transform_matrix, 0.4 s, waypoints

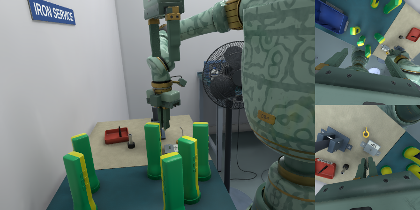R 358 -230 101, 1 0 -100, -50 87 0, 9. L 411 -25 358, 0 0 -100, 0 -100 0, 110. Base. Camera 564 434 400, -26 -92 -31, -95 29 -7
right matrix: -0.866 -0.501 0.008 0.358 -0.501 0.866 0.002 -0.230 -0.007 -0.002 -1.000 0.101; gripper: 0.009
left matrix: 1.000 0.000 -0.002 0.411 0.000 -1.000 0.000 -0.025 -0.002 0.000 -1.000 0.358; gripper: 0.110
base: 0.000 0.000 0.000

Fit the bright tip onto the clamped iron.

right matrix: -0.844 -0.536 -0.002 0.356 -0.536 0.844 0.002 -0.294 0.001 0.002 -1.000 0.172; gripper: 0.000
left matrix: 1.000 0.000 -0.001 0.411 0.000 -1.000 0.000 -0.026 -0.001 0.000 -1.000 0.358
